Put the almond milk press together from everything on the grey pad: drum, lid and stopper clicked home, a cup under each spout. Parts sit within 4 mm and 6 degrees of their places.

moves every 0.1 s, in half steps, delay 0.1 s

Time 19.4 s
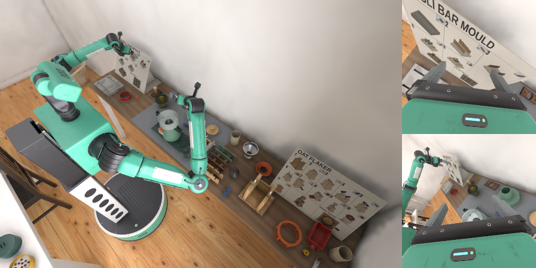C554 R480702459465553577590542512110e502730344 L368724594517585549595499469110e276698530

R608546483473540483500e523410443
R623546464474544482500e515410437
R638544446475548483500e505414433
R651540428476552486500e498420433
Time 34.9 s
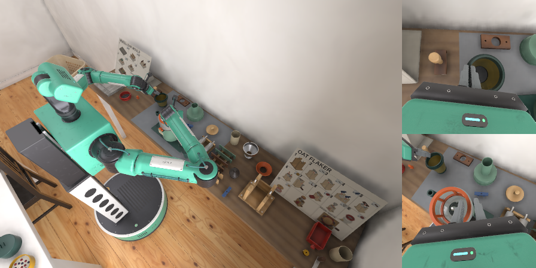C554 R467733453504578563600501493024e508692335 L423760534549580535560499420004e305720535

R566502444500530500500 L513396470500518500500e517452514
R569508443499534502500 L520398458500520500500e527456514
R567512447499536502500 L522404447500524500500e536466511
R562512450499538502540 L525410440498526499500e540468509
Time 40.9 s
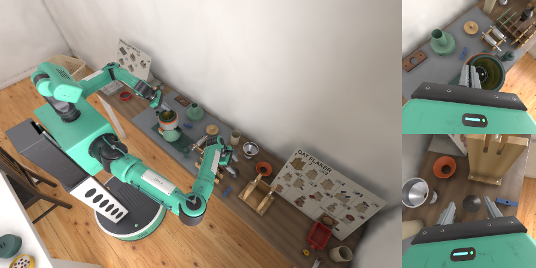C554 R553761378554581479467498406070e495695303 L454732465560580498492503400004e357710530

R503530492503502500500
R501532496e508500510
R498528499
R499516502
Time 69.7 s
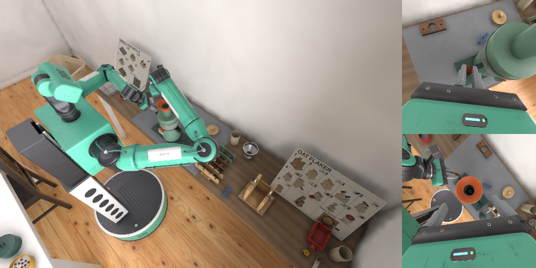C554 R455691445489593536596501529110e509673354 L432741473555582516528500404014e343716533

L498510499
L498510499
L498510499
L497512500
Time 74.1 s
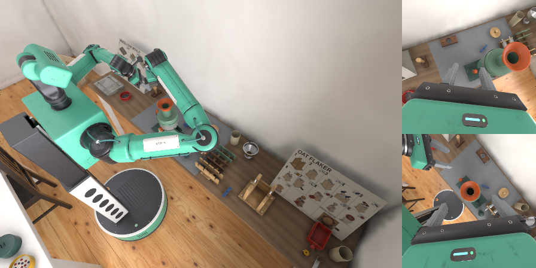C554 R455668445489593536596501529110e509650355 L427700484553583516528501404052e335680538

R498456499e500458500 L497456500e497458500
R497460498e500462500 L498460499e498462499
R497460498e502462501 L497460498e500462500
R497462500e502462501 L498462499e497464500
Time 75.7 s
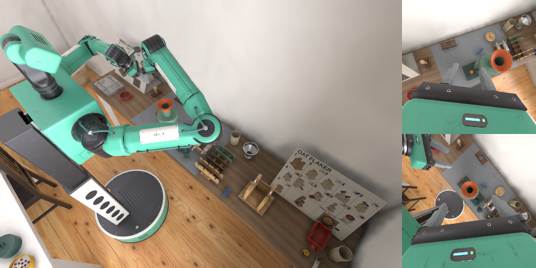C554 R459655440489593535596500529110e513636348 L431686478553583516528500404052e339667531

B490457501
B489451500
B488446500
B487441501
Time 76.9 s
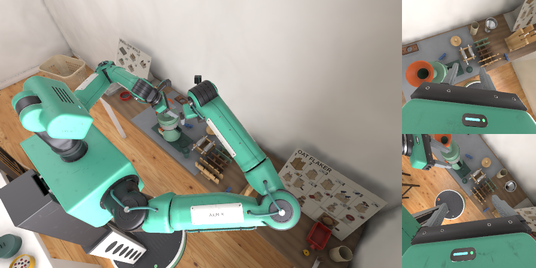C554 R506655374488593536596501530110e560636283 L477686412553583516529501404052e385667466

B489447501
B490452500
B491459500
B492467500
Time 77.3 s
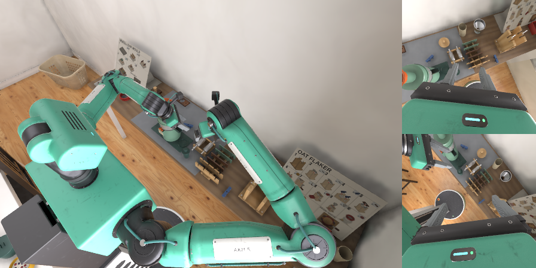C554 R519655356488593536595501530110e572636266 L490686394553583517529501404052e397667448

B494475500
B496484500
B499492500
hold
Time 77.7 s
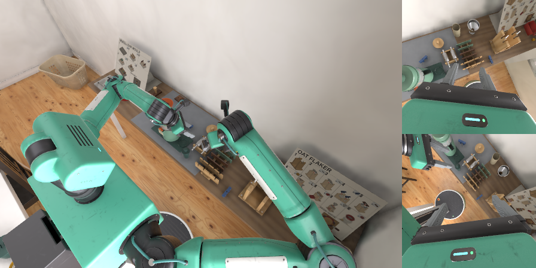C554 R523655349488593536595501530110e577636260 L494686388553583517529501404052e401667441

hold
hold
hold
L493520503
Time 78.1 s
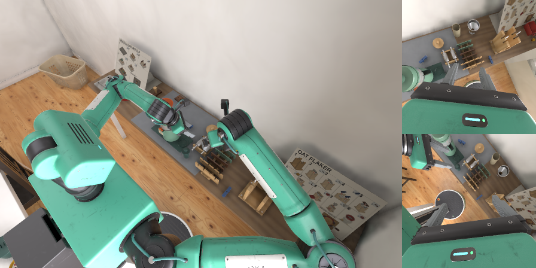C554 R523655350488593536595501530110e577636259 L494686388553583516529501404052e402667441

L488546514
L481572523
L477588530
L475596532
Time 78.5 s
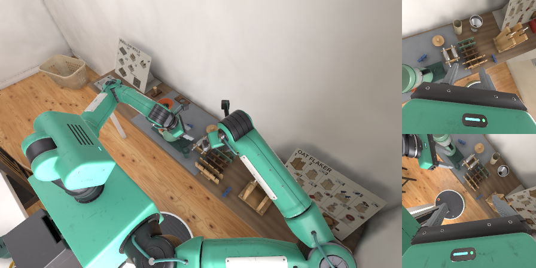C554 R523655350488593536595501530110e577636259 L491701393553583516529501404052e392676441

L474596530501500498500
L475598529e428538491
L477598530500502497500
L477598533
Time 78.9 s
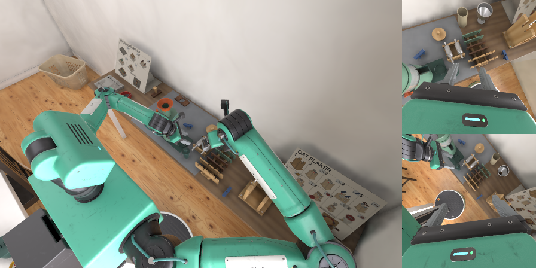C554 R523655350488593536595501530110e577636259 L486723400554583516528500404052e377685438

L475598532501500498500
L475596532501500498500
L477594530e460522484
L480584525e469516488
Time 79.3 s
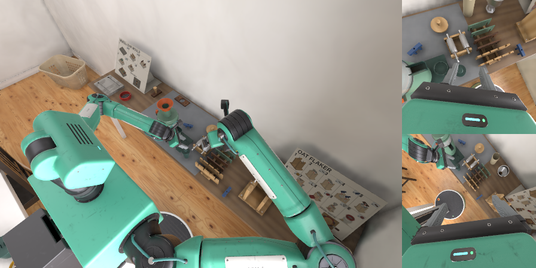C554 R523655350488593536595501530110e577636259 L481744408555582516528500404052e366691434

L482570522501500498500e476516488
L485550514e484512491
L490532510
L495516504
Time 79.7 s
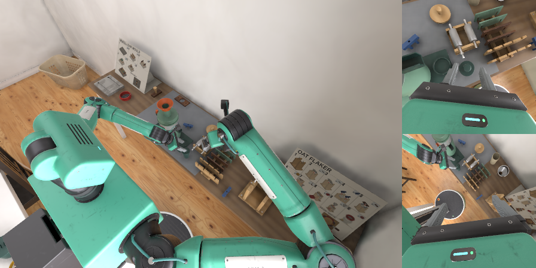C554 R523655350488593536595501530110e577636259 L479756412555582516528500404052e362694432

hold
L498498499
hold
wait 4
L501498496
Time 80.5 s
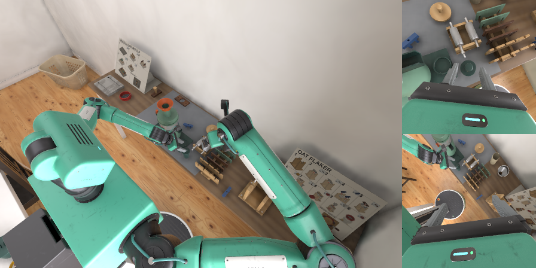C554 R523655350488593536595501530110e577636259 L478757412555582517528500404052e362694432

hold
hold
hold
L508512499
L516524499
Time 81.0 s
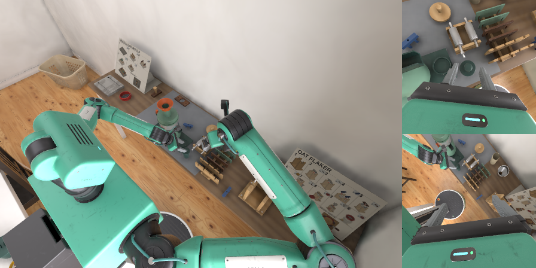C554 R523655350488593536595501530110e577636259 L479758412555582517528500404052e363695432

L513534499
L506536499
L500530497498500499500
L498520499
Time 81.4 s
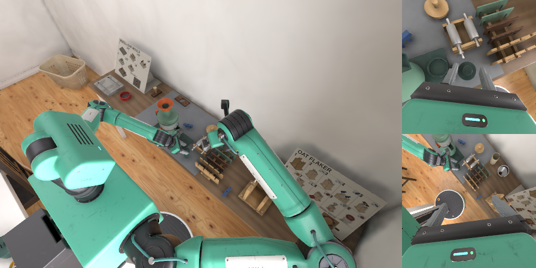C554 R523655350488593536595501530110e577636259 L481766412555582516528500404052e365699430

L498510499
hold
hold
L498498499500500500460
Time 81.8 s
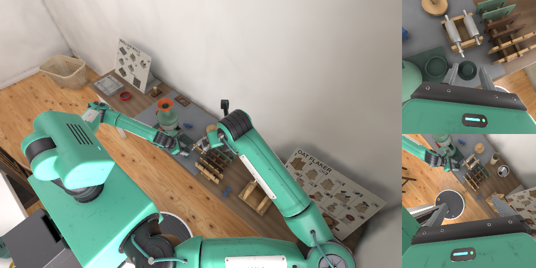C554 R523655350488593536595501530110e577636259 L481767412556582516528500404052e365700430

L498498499500500500460
L498498499500500500460
hold
L498494499
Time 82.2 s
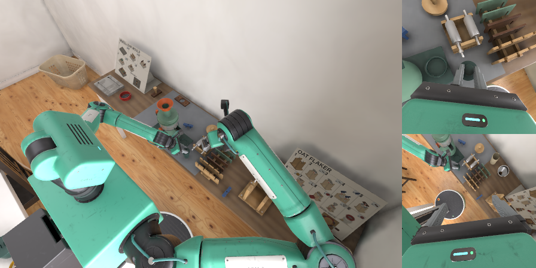C554 R523655350488593536595501530110e577636259 L481767412556582516528499404023e365700430

L498476499
L500452500500498500500e504478512
L499426502502492501500e504470515
L498406503502488501500e504468515
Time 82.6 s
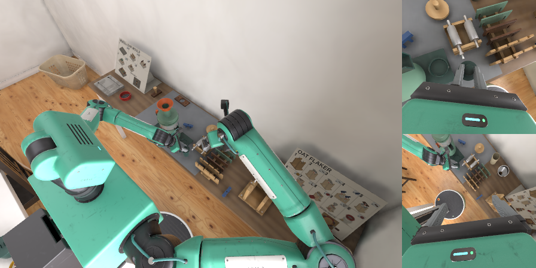C554 R523655350488593536595501530110e577636259 L481758412555582517530500405023e365696432

L497396505500484500500e503466517
L494396508500480500500e507466517
L493396510501478498500e511466515
L491396513500478500500
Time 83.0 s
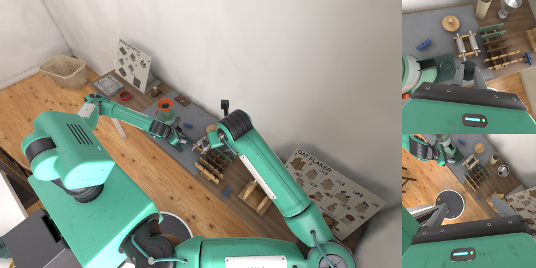C554 R523655350488593536595501530110e577636259 L480735414552581525544500410023e365688435

L489396516500476500500
L486396520502474501500
L486398524502474501500
L482398529500474500500e514454515
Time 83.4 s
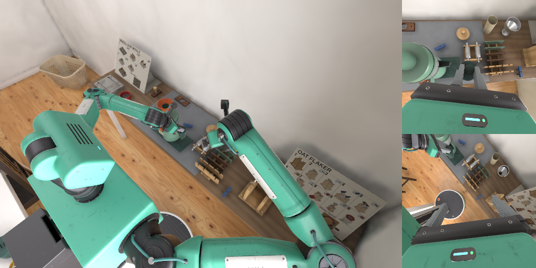C554 R523655350488593536595501530110e577636259 L477713418546582534559500420023e368681438

L476402534500474500500e505450513
L472404539500474500500
L467410550500476500500
L461420558502476501500
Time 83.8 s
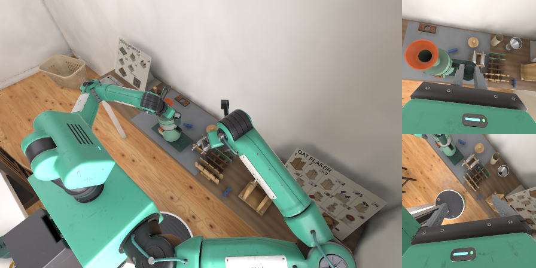C554 R523655350488593536595501530110e577636259 L471692427539582542574500432023e367670441

L453436567502478501500
L448454578500480500500
L444478583501482498500
L445502581501484498500
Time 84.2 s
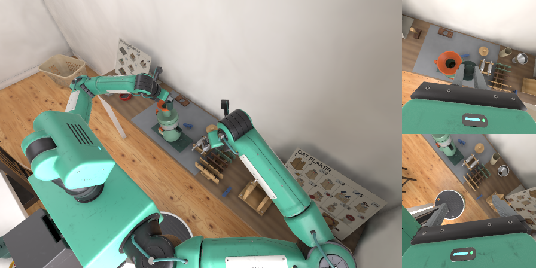C554 R523655350488593536595501530110e577636259 L461682444532582548583500445023e357665439

L453524567502490501500
L467534547e453500484
L483536525
L494530505
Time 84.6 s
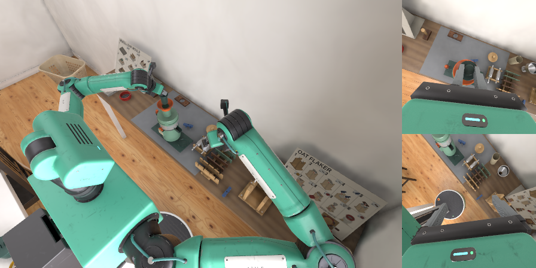C554 R522655350488593536595501530110e577636259 L453689456530582550586500448023e346665435

L500516497
L498504496
hold
hold
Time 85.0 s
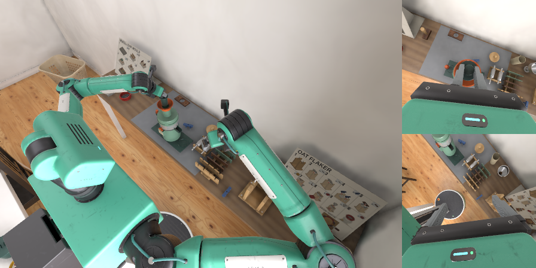C554 R523655350488593536595501530110e577636259 L453692456530582550586501448023e346666434

hold
L500502493500498497500
L502506490
L501510491
L499516494
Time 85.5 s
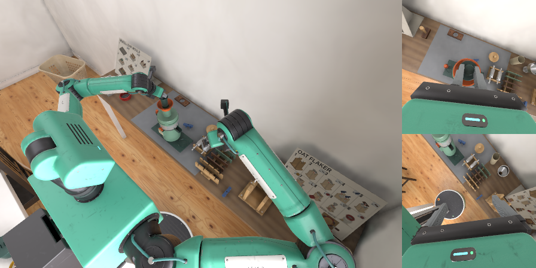C554 R523655350488593536595501530110e577636259 L453693455530581550586499449023e346667434

L498522496
L498524499
L498526499
L500530497
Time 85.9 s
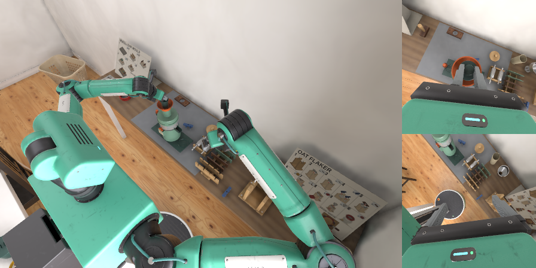C554 R523655350488593536595501530110e577636259 L453698455530581550586499449023e345668434

L500530497
L500528497
L498526496
L498524496
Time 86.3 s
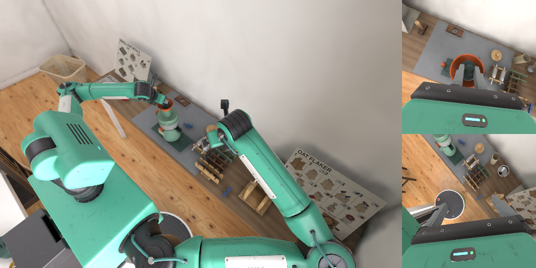C554 R523655350488593536595501530110e577636259 L453705454530581550586499449023e344670433

L500518497
L498512499
L500506497
hold
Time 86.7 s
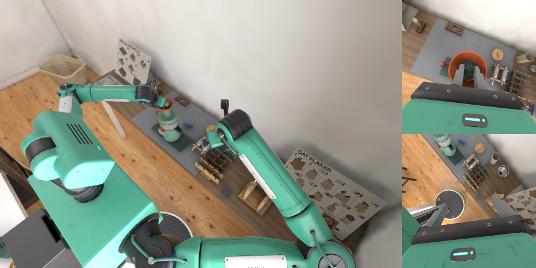C554 R523655350488593536595501530110e577636259 L453709454530581550586499449023e344671433

L500500497
hold
L498500499500502500513
hold
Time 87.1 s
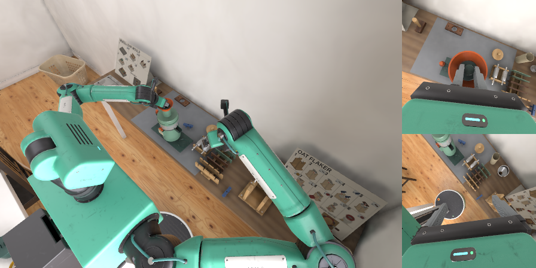C554 R523655350488593536595501530110e577636259 L453709454530581550586499449025e344671433

hold
hold
R502500497500500500476 L500494497
R515512489500504500500 L500478497
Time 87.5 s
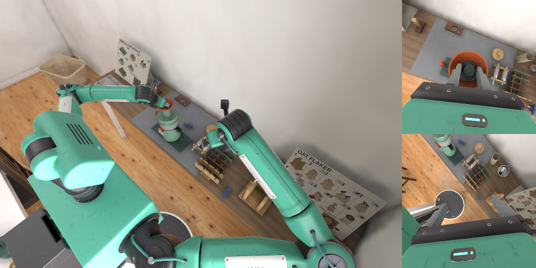C554 R523655350488593536595501530100e577637259 L453709455531581549586499448036e344671433

R535526478501508498500 L500458497
R557538467504514498500 L501436496
R572548460504518498500 L501422496e513476509
R580554456504522498500 L501424496e513474509
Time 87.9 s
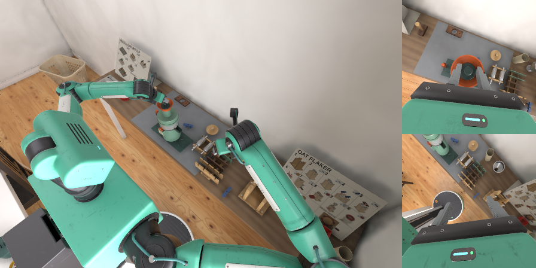C554 R534663345493592538598499520086e577643246 L453697454531581549585499448036e345668434

R580556456504524498500 L498436499500498500540
R579556457505526496500 L498452499500498500540
R580556459505530496500 L498466499500500500540
R581556457505532496500 L498482499500500500523
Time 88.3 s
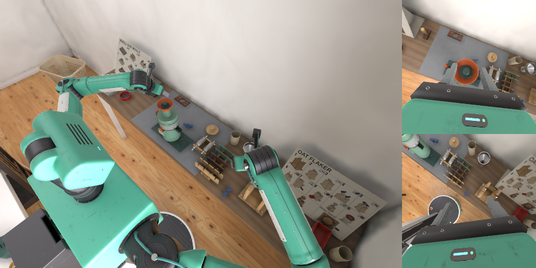C554 R552676335503591542600497500086e573651226 L453686454530581550586499449076e346664435

R581556457503532495500
R580556456505534496500
R580554459506534495500
R579554457506534495500
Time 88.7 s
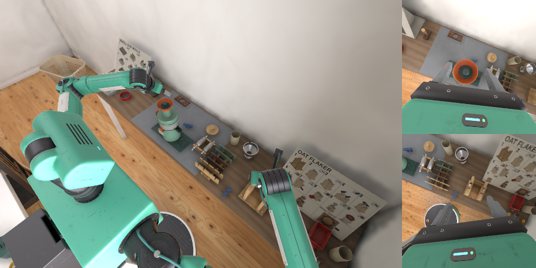C554 R570689326516589542597494475086e566654212 L453685454530581550586499449080e347664435

R576552458505536496500
R576552458505536496500
R576552458506536495500
R576550458506536495500
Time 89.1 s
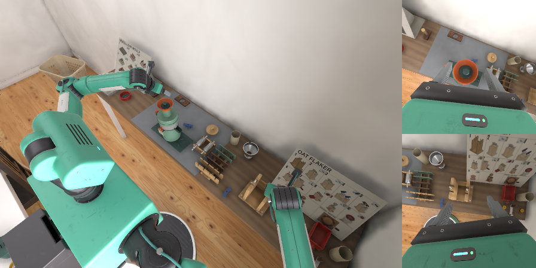C554 R588701317530587540586493449086e561656203 L453685454530581550586499449080e347664435

R575550460506536495500
R575550460505534496500
R574550457505534496500
R575552455506536495500
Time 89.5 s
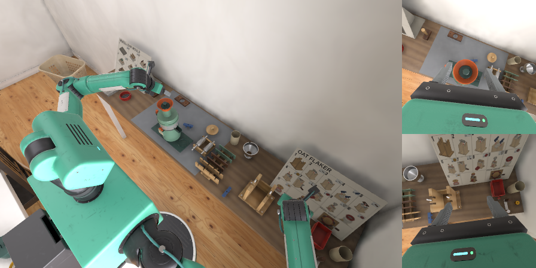C554 R605712308542584533570493428086e559656200 L453685454530581550586499449080e347664435

R575554455506536495500
R577554456505536496500
R578554455505534496500
R578554455505534493500
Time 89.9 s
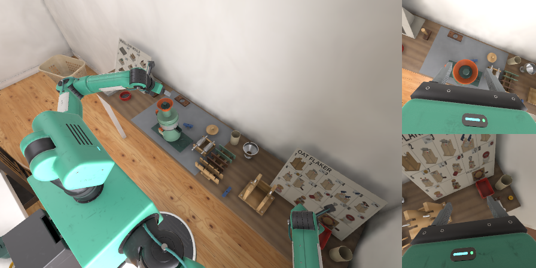C554 R622725298553582524548495412086e560658201 L453685454530581550586499449080e347664435

R578554455505532493500
R577554456505530496500e519512528
R577554456505528496500e520514531
R577552456505526496500e522514535
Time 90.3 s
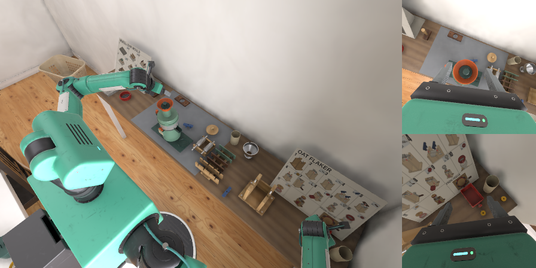C554 R640737288560579513526497404086e563661206 L453685454530581550586499449080e347664435

R575556455504526498500e519522535
R577552456502522497500e522528542
R573554458502518497500e522528545
R566546465502512497500
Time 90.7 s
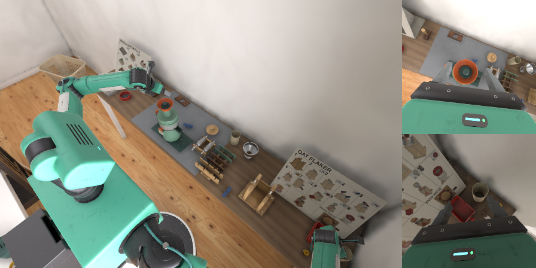C554 R657750278563578505510499400086e567665214 L453685454530581550586499449080e347664435

R554538472501506498500
R537526479
R524516487
R511506495
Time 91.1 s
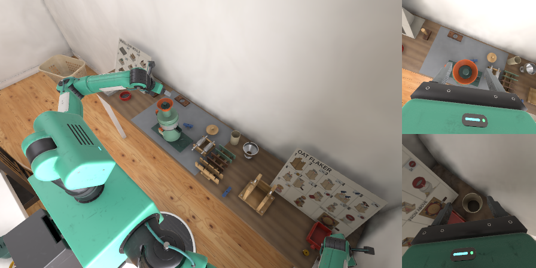C554 R667757273563577504507499400086e569669219 L453685454530581550586499449080e347664435

hold
R497496500
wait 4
L496500502
hold
hold
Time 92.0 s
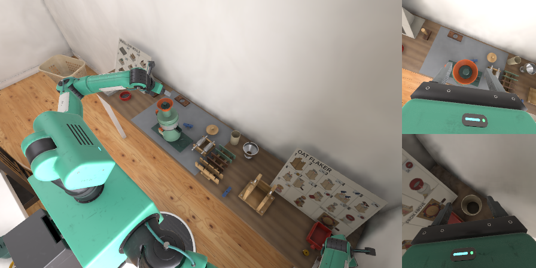C554 R667758273563577504507499400086e569670220 L453686454530581550586499449080e347664435

hold
R505516496
R509538494500502500500
R505552496
R501556498
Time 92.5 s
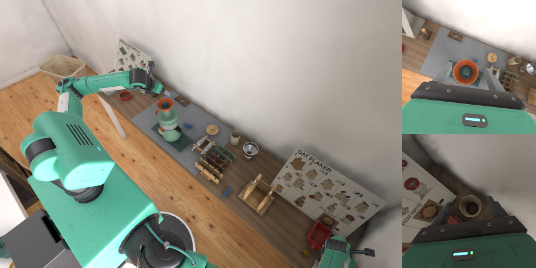C554 R669763272563577503506499400086e570673224 L453686454530581550586499449080e347664435

R498544499
R497528498
R496512499
hold
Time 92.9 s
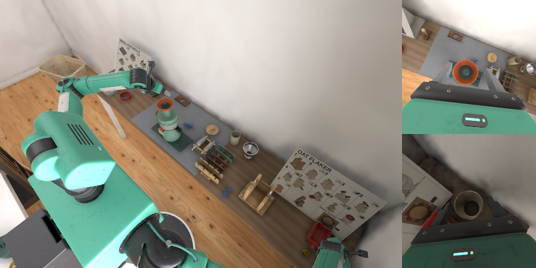C554 R669772272563577503506499400086e570677227 L453686454530581550586499449080e347664435

hold
R497498500500500500460
R497498500500500500460
R498498499500500500460
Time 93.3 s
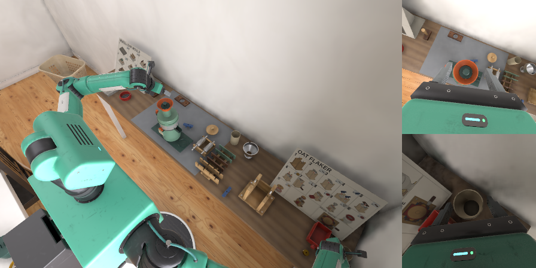C554 R669773272563577503506499400063e570678227 L453686454530581550586499449080e347664435

R498496499500500500460
R497496500500500500490
R497496500500500500490
R498496499501500498490
hold
